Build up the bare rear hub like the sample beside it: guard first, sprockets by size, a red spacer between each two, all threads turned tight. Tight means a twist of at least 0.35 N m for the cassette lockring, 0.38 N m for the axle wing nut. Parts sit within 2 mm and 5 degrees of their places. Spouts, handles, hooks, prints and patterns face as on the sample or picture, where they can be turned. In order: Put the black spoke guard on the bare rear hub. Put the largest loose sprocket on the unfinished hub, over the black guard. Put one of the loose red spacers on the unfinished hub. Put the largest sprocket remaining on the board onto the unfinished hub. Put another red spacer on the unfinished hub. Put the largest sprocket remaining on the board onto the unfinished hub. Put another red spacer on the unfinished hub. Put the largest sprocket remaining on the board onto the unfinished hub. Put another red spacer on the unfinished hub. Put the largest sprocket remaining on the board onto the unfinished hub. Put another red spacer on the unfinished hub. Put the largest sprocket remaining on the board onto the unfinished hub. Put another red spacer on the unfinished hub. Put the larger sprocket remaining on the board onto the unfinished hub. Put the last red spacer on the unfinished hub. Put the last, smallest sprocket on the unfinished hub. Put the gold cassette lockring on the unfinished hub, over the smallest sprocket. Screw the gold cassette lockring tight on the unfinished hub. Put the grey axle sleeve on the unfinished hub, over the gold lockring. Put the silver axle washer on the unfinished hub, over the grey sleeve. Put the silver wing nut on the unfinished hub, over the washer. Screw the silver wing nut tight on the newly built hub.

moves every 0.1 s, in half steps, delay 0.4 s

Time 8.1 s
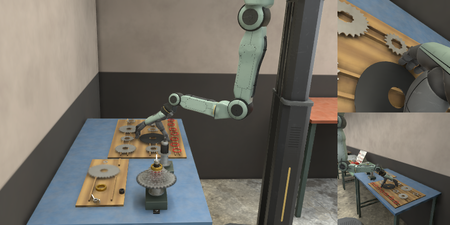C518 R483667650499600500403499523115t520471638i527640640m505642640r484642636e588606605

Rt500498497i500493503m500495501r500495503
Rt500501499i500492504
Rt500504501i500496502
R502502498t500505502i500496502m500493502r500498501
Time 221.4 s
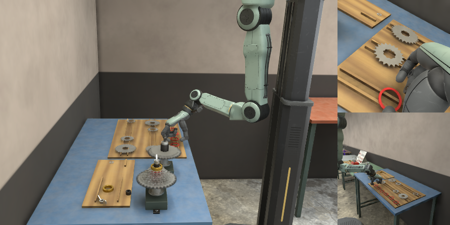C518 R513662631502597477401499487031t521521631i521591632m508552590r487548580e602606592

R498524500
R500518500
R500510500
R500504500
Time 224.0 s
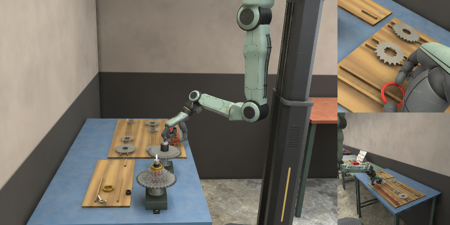C518 R513663631503597477401500486022t523528629i522585631m508553581r487550572e602606593

R476430444
R475430432498500502500
R474434424496500502500i501497499
R474440420t500503500i501496499
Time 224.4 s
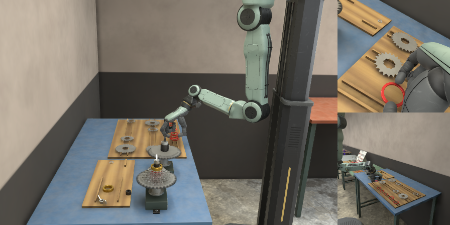C518 R511653626503597478401500486022t523528629i522585631m508553582r487550572e603605592

R478446418496500502500t500503499m500500499r500500499
R479450414t499504499m500501498
R483456411498500504500t500504499m500501497r500500498
R485460411i500496498
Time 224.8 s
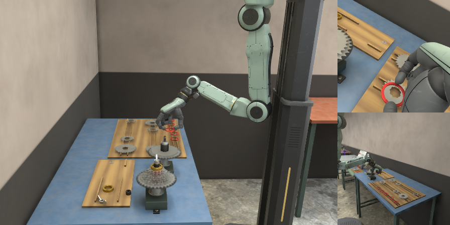C518 R505638611502597478401499486022t523528629i523585631m508553582r487550572e607605594

R489468411496500502500r500501498
R491474410
R497486414
R501496415498498502500
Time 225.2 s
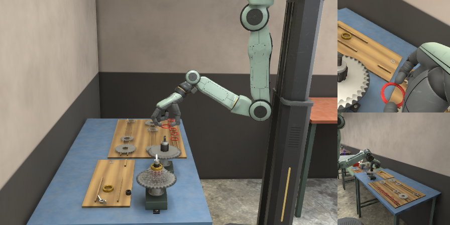C518 R501628591500597477401497486023t522527629i523585631m508554579r487550571e609605598

R503510433
R504524457
R502522480
Rm500500499
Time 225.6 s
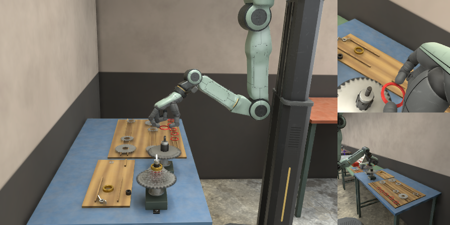C518 R500623569499597477401496486023t522527629i522585630m508554579r487551569e607605604

R500502500498500500500t500503499i501497499m500500501r500499501
Rm500499502r500499502
Rm500499503r500499503
R500510502i500497499
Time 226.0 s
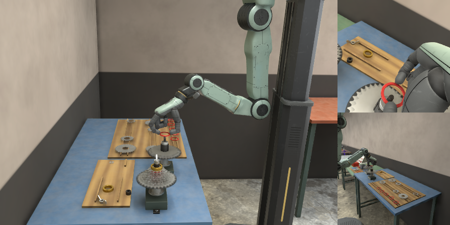C518 R500626563499597476401495486023t522527629i522585630m508554578r487551569e607605605

R500524502
R500532500
R500534500500500498500
R500532500
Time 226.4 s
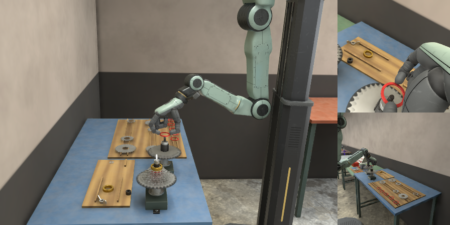C518 R500627563499597475401495486022t522527629i523585630m508553581r487550571e608605605

R500532500
R500532500
R500528500
R500516500
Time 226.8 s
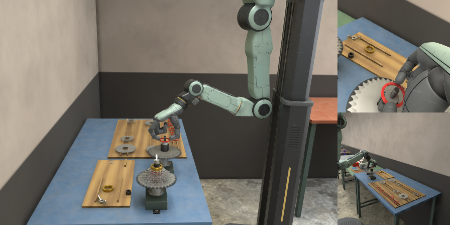C518 R500634563500597475401496486022t522527629i522585630m508553581r487550572e609605606

R500506500
hold
hold
R498508500500488500500
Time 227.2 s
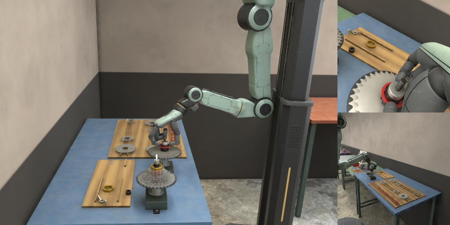C518 R500640563500597475401496486022t522527629i522585630m508553581r487550572e611605606

R498516500500476498500
R498516500500476498500
R498516498500480500500
R500512498500488500500t499503499m500500502r500500501
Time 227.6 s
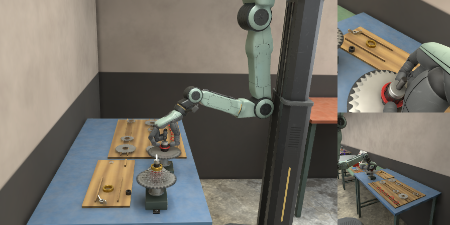C518 R500641563501597475402496482022t522527629i522585630m508553581r487550572e611605606

Rt499504499m500500501
Ri500497499r500500499
Rm500501499
hold
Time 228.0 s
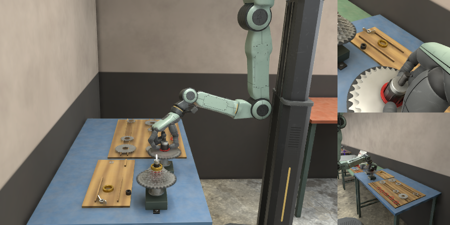C518 R500644564505597475405496468022t523527629i523584630m508553580r487550572e608605604

Rt500501500i500499500m500500501r500500501
Rt500499500i500501500
hold
Rt500499500i500502500
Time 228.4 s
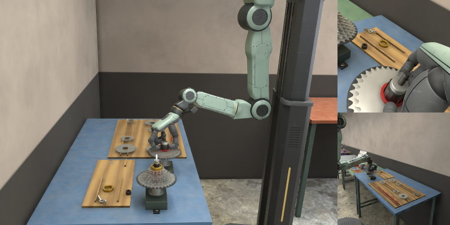C518 R500644564505597475405496468023t523527629i522584630m508553579r487550572e608605604

Rt500498500
Rt500496500i500503500
Rt499495502i499505502m500500503r500499502
Rt499497502i499504502m500501505r500499504
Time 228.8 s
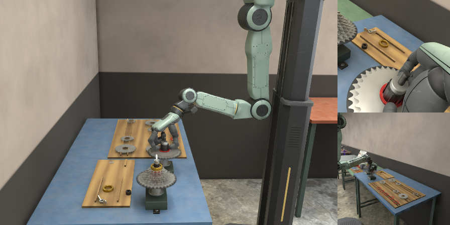C518 R500644564505597475405496468024t522526629i522585630m508553580r487550573e608605604

Rt499499501m500502507r500499505
R502502496m500502508r500499504
R502490496502498500500m500500507r500500503
R502474496m500500508
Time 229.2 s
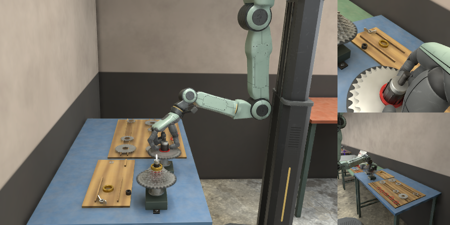C518 R500644564505597475405496468030t522522630i522590632m508553581r487549575e608605604

R499454494508500501500m500499507
R501438494516500502500m500499506
R502432496522500504500m500499500
R500432498527500505500m500499497
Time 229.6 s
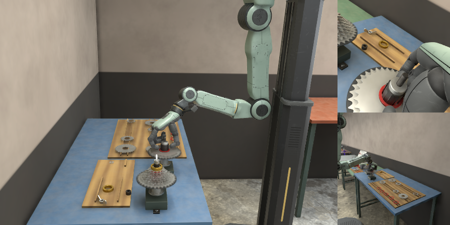C518 R500642564505597476406497467031t521522631i522591632m508554588r487548579e608605604

R490440503524500504500m500500496
R485456510518500502500m500500497
R489476509
R496492504502500500500
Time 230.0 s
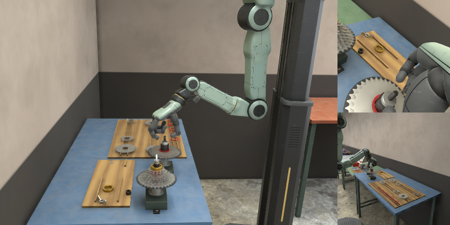C518 R500627563501600492406499467031t521522631i522591632m508553592r487549579e601606604

hold
hold
hold
Rt501498504i500504506m500500505
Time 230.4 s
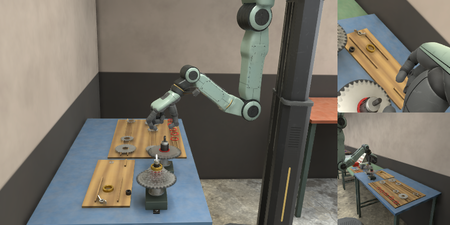C518 R498621565500600500406500467031t521522631i522591632m508553590r487549579e595606603

Rt501489513i502515515m499505526
Rt500476517i504526516m498533551
Rt499470512i505524510m499560551
Ri507517502m500564531
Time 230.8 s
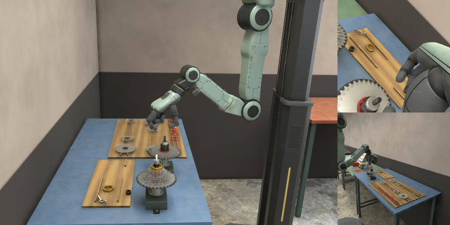C518 R498621565501600500406500467031t521522631i521591632m508553590r487549579e595606603

Rt498490500i506507500m503539509
Rt498496499i504504500m502519501
hold
R498498502
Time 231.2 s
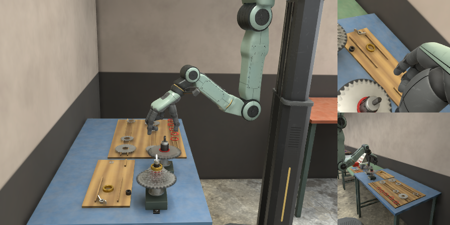C518 R498621565501600500406500467104t521491648i527622650m506606649r487549579e595606603

R486496516500502500500
R471494531500504500500
R456500545500504500500
R446508558500506500500
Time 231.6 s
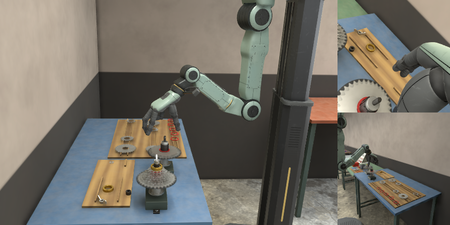C518 R498621565501600500406500467115t519487648i531624650m508625650r487549579e595606603

R440518566500510500500
R437524569500510502500
R437530569500510502500
R438536567500512502500
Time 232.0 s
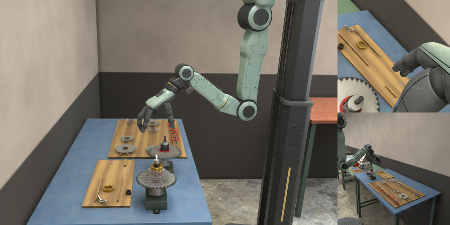C518 R490621573501600500405501469115t519487647i531624650m508625650r487549579e591606601

R440542566500512502500
R440544564500512502500
R442548562500512502500
R444554560502510502500
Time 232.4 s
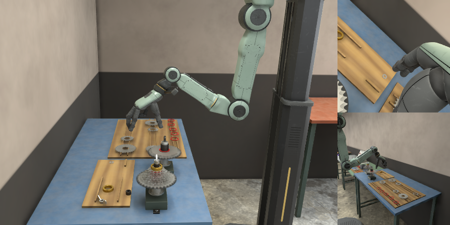C518 R475627590501600499402500478115t519487647i531624650m508625650r487549579e581606602

R447562556502510502500
R453566551500510502500
R460566542500508502500
R469564533500506502500
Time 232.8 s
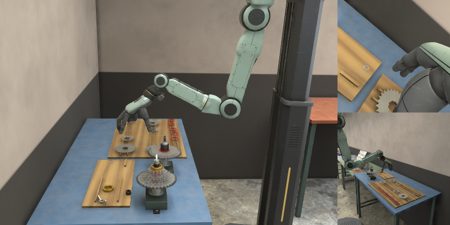C518 R462638604500600498401500486115t519487647i531624650m508625650r487549579e573604604

R482556520
R493542509
R498522500
R500508498502500502500
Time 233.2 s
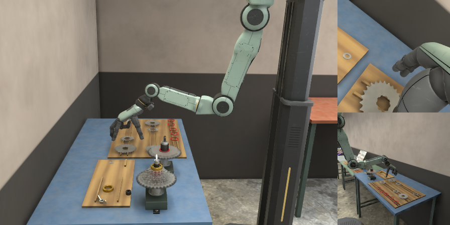C518 R453651614500600498400500492115t519487647i531624650m508625650r487549579e567603606

hold
hold
R500512500
R500524500
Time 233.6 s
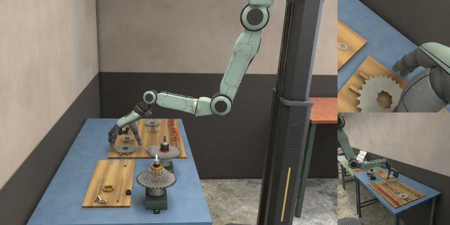C518 R451659616500600498400500492115t519487647i531624650m508625650r487549579e566603607

R500524500
R500520500
hold
R500504500
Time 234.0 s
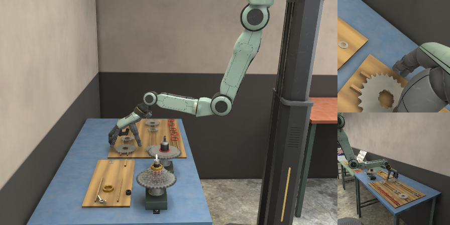C518 R451661616500600498400499492115t519487647i531624650m508625650r487549579e566603607

hold
hold
Rt500502501i500499501m500499500
Rt500505501i500495500m500495500
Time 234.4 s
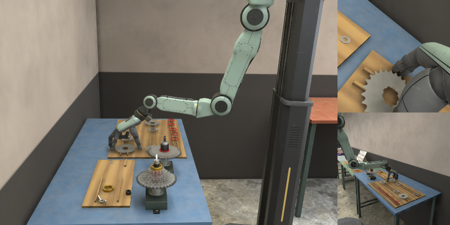C518 R451664616499600498400499492115t519487647i531624650m508625650r487549579e566603607

Rt500508501i500492500m500492500
Rt500510501i500491500m500489500
Rt500510500i500495500m500488500
Rt500499500i500499500m500500501
Rt500500501i500497501m500502500r500500499
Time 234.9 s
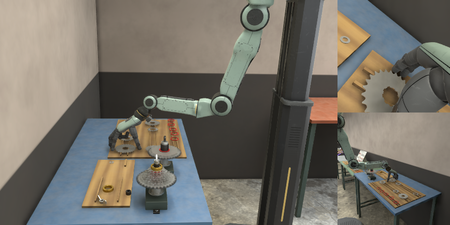C518 R451664616499600499400499492113t519489648i531620650m508624650r487549579e566603607

Ri500496501r500500496
Rt500507502i500494501m500498500
Rr500500496
Rr500500497
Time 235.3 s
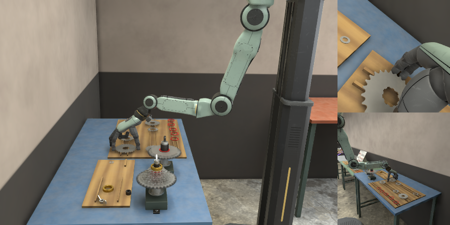C518 R451664616499600499400499492104t519493649i531616650m508616650r487549579e566603607

Rt501505501r500500497
Rr500501497
hold
hold
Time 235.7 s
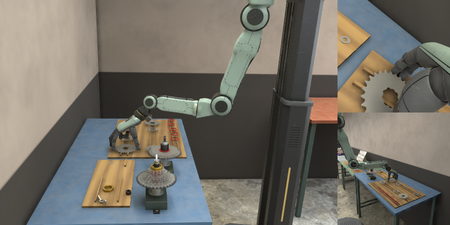C518 R451664616499600499400499492103t519493649i531614650m508616650r487549575e566603607

R500498500r500501499
R500494500
R500490500
R500488500
R500486500
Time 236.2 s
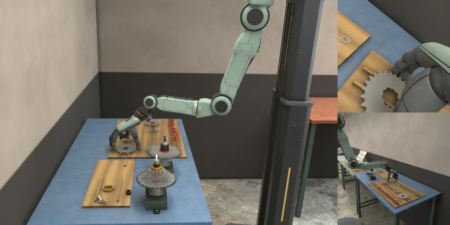C518 R451664616499600499400499492103t519493649i531614650m508616650r487550571e566603607

R500486500
R498490500
hold
hold
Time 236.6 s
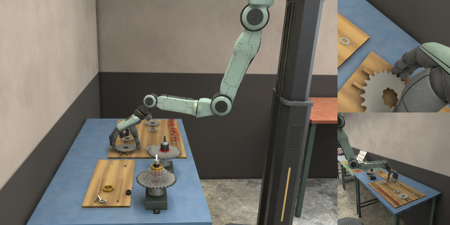C518 R452662616499600498400499492102t519493649i531614650m508615650r487551571e566603607

hold
R504478496
R507452491
R516432482500502500500
